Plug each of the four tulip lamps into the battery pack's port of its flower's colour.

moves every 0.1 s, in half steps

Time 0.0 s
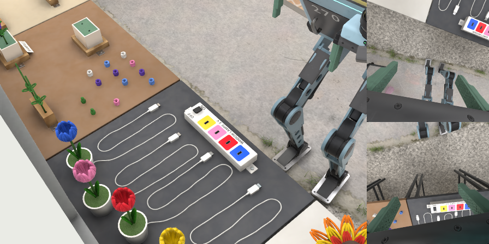C551 R528665481500600500570500429110e479628538 L569656400500600500430500572110e641626384

hold
B504502501
B514508502
B527515504
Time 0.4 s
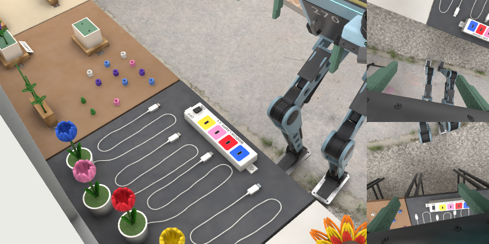C551 R527665477500600499570500429110e478628535 L569656397500600499430500572110e641626382

B539521506
B547525507
B550527507
B548526507
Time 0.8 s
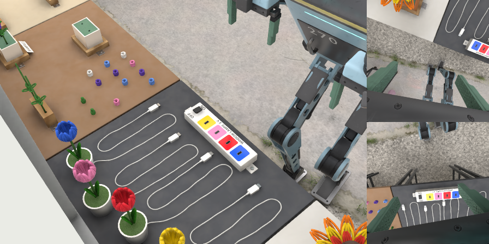C551 R522665455500600500572500430110e472628511 L565656375500600500429500570110e637626361

B542523507
B532517505
B519510503
hold
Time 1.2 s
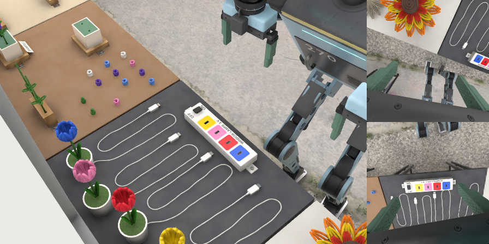C551 R518665436500600500573500431110e467628492 L562657357500600500428500569110e635626346

hold
hold
hold
hold
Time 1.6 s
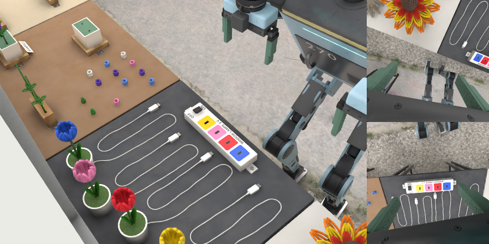C551 R518665438500600500573500431110e467628493 L562656359500600500428500569110e635626346

hold
hold
R490504503502510499500
R478512504504524499492
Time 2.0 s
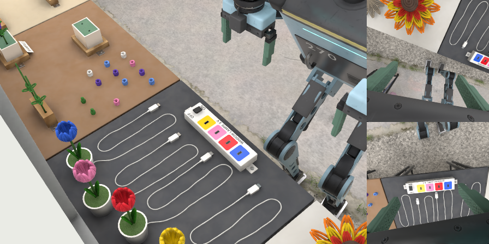C551 R517666438500600501569500427110e467629493 L562656359500600500428500569110e635626346

R463520509504542499500
R448528514506558498488
R434536518510572497500e486520550
R426540518511582497492e487522554
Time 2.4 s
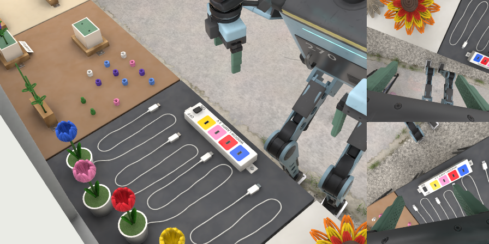C551 R504673441504600506527505404086e464633501 L562656359500600500428500569110e635626346

R424540517510586497500e490526549
R424542519512586498492e490528549
R428544517515586500500e491528540
R434546516517586501491e494522529
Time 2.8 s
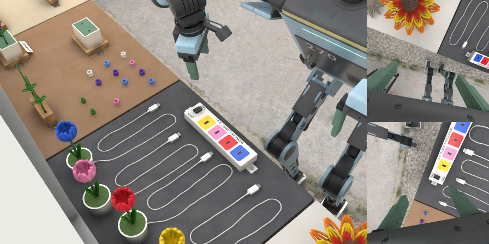C551 R488682445511599511462514409070e462639512 L562656359500600500428500569110e635626346

R438548516518586503500e496520522
R440548516520586504492e496518516
R442550515522584504500e496518514
R444550515522584504492e497516509
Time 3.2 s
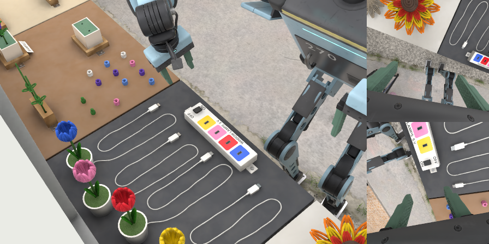C551 R475693448519597517415525454053e461643516 L562656359500600500428500569110e635626346

R448552514525584505500
R452550512525582507492
R453550512528582508500
R458554513530582510492e497510489
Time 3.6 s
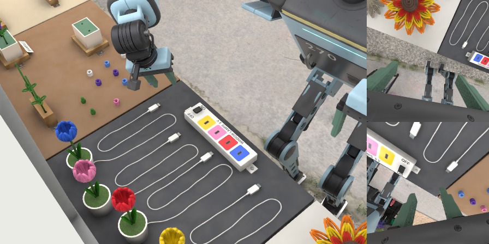C551 R464705451528594522405523520037e460647516 L562656359500600500428500569110e635626346

R460554512532580509500e496508480
R461552510532578509494e496512478
R467546508530570510500
R473540508525560507497
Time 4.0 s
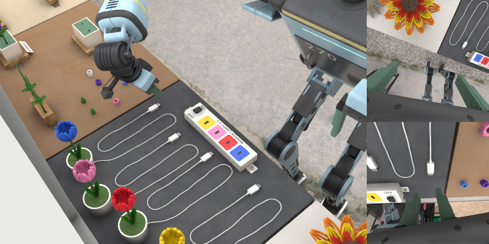C551 R456716453536590526430507572027e459650511 L562656359500600500428500569110e635626346

R480528504518544505500
R487518504512528505500
R494508502505512503500
R498502501
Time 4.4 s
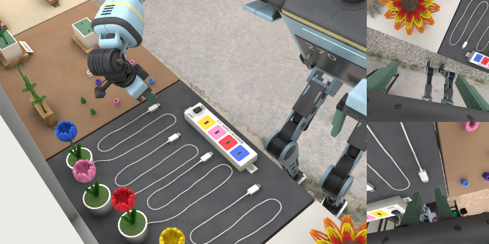C551 R454719454539588526445500583027e458652510 L562656359500600500428500569110e635626346

R500500500500500500500
hold
R500502500
R499508498500498500500
R499518496500496500500
R498532494500492500500
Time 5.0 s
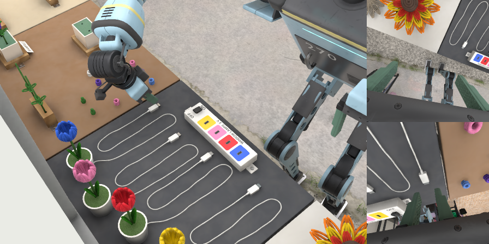C551 R454721453539588527444500583027e458653509 L562656359500600500428500569110e635626346

R498540494500492500500
R499538496500494500500
R499530498
R500522500
